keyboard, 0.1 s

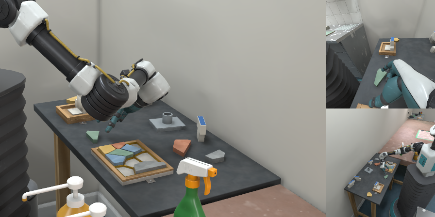R -163 692 1633, -58 76 -30, -39 6 92, 60, tips 15 -4 125, 15 97 125, 7 43 74, -10 41 65, -22 40 58. Camera 764, 2 36 93, 100 -4 0

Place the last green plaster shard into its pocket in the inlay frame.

> a7 f5 w6 i1 e4 l1
